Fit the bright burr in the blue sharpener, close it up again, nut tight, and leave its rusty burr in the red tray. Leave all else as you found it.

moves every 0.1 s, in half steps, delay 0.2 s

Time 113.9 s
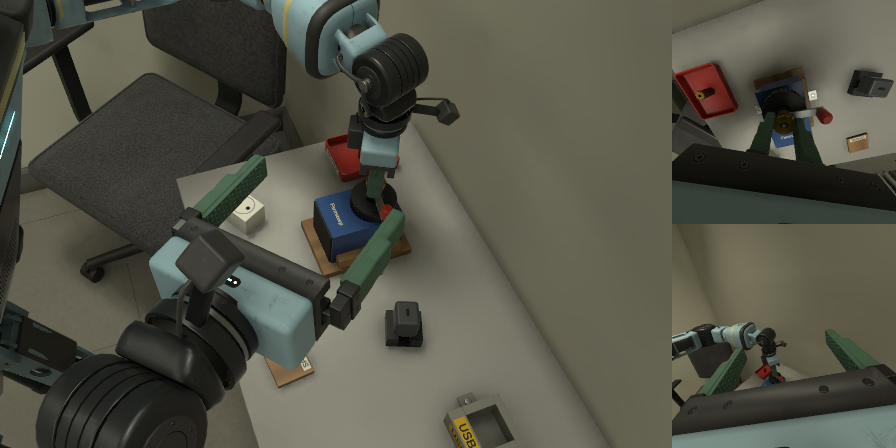C554 R505599330550507586586488450110e470659240 L524690408500600499468499405027e467631457

L500500498502614498500
L500500498500614498500e500490500
L500500498500612500500
L500500498502612500500
L500500498500612498500
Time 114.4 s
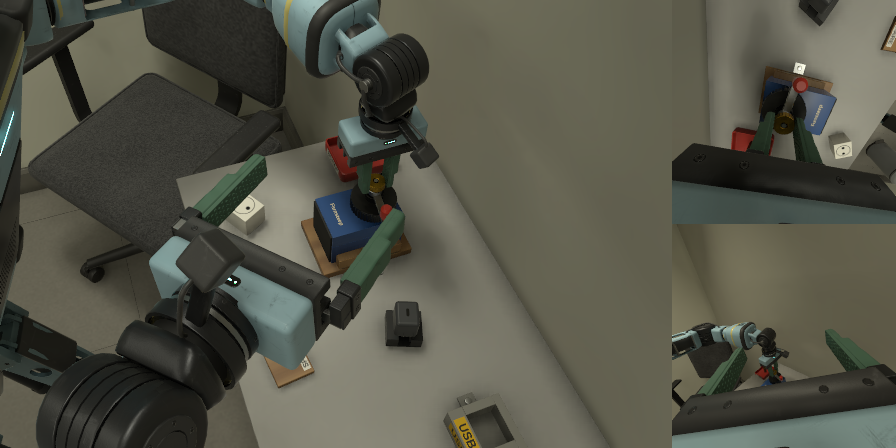C554 R505599330550507586586488451110e470659240 L524690408500600500402500482027e467630457

L500500498500614500500
L500500498500614500500
L500500498500614500500
L500500498500612500500
L498500498500612498500
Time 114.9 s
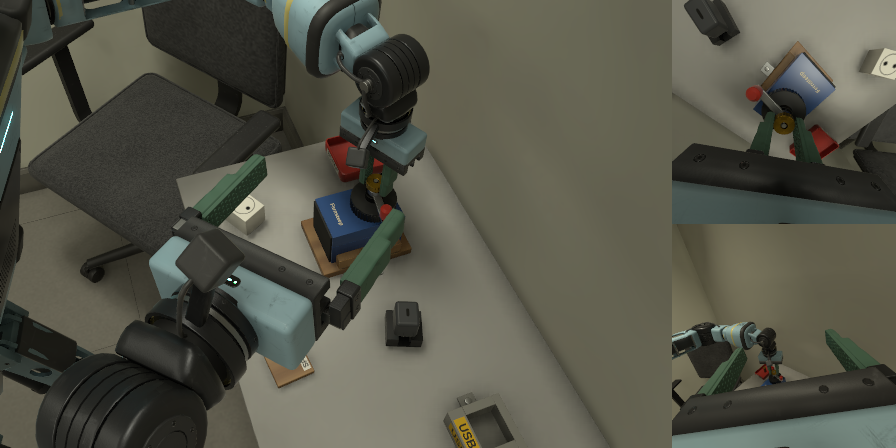C554 R505599330550507586586488450110e469659240 L524691408500600500437500578027e467630457

L498500498500612498500e500490502
L498500498502612500500
L498500500502598500500
L498500500502576500500
L498500500502544500500
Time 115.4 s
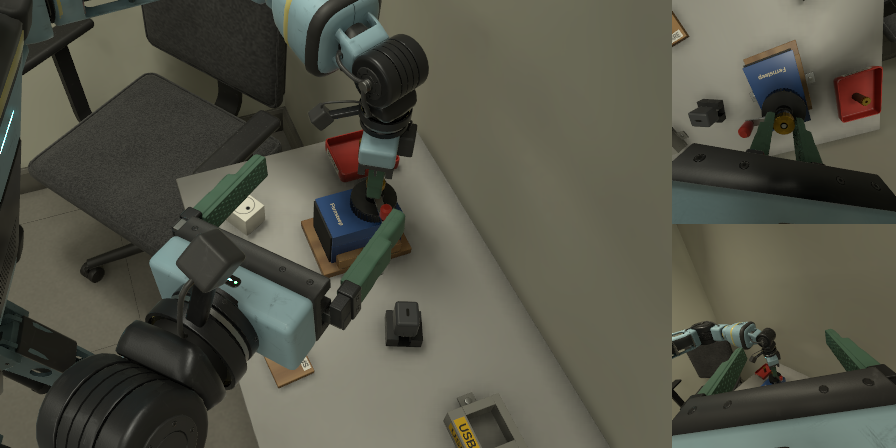C554 R505599330551507586586488450110e470659240 L524691408500600500533500594027e467628457

L498500500500516500500
L500500500500504500500
hold
hold
L498500500500504500510
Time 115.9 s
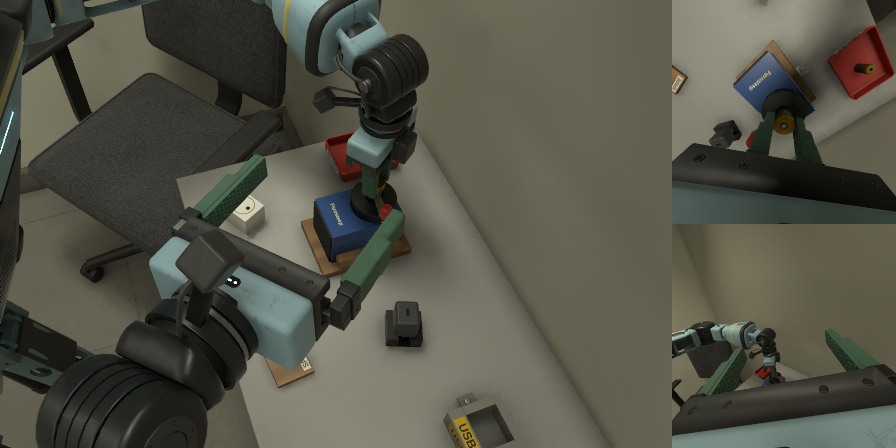C554 R505599330551507586586488450110e470659240 L524691408500600499552500585027e467628457

L498500500500502500509
L500500500500478500500
L500500500500448500500
L500500500500416500500
L500500500500394500500
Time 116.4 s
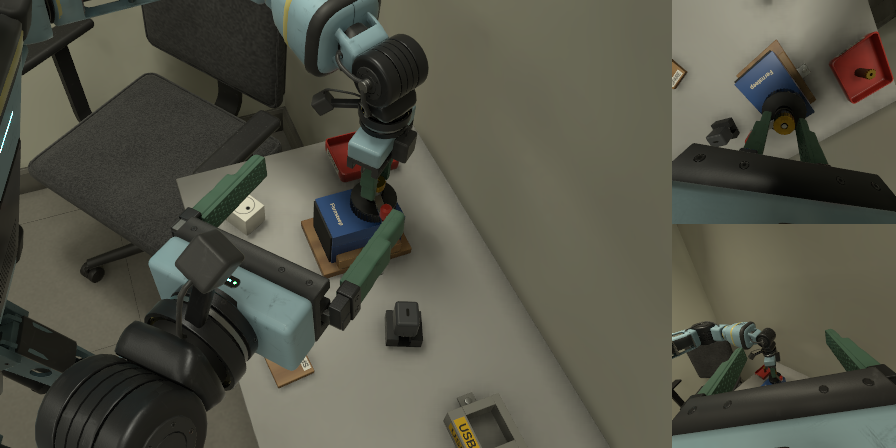C554 R505599330550507586586488450110e469659240 L524691407500600499536500593036e467629457

L500500500500386500500
L500500500500384500500e502498500
L500500500498382500500
L500500500498382500500
L500498500500384500500
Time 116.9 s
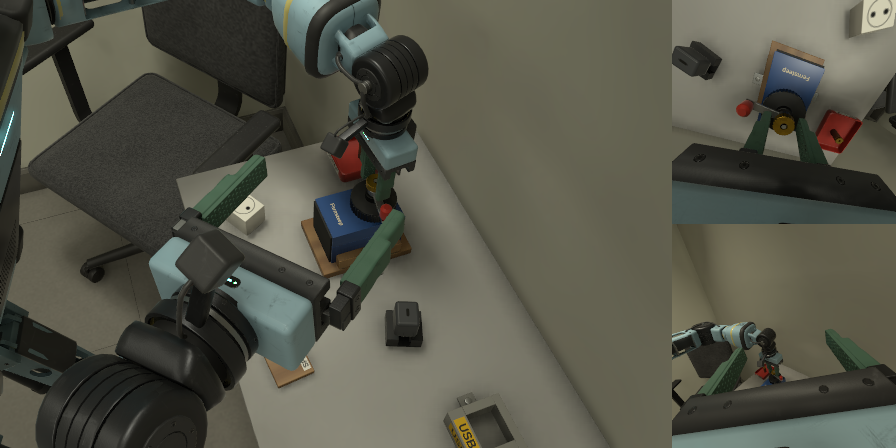C554 R505600330550508586586488450110e470659240 L524691407500600500436500577036e467629457

L500500500500384500500
L500500500498382500500e500500500
L500500500498382500500
L500500500500384500500
L500502500500384500500
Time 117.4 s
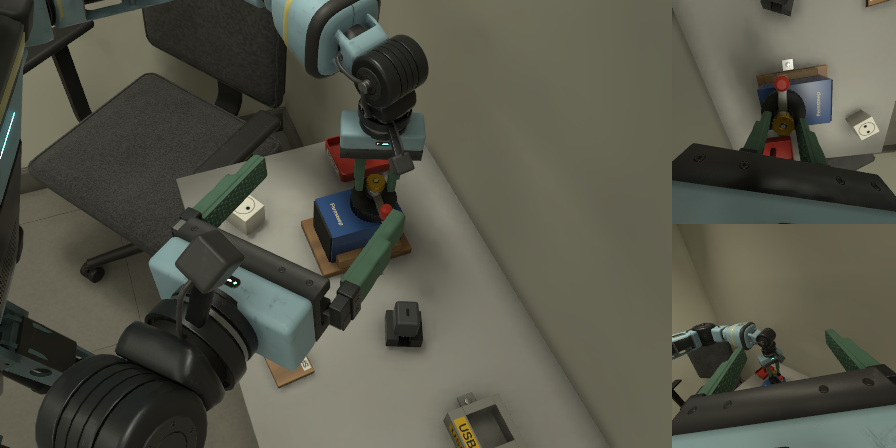C554 R505599330550507586586488450110e470659240 L524690408500600500403500478036e467630457

L500500500500382500500
L500500500498382500500
L500500500498384500500e500498500
L500500500500384500500
L502498500500382500500
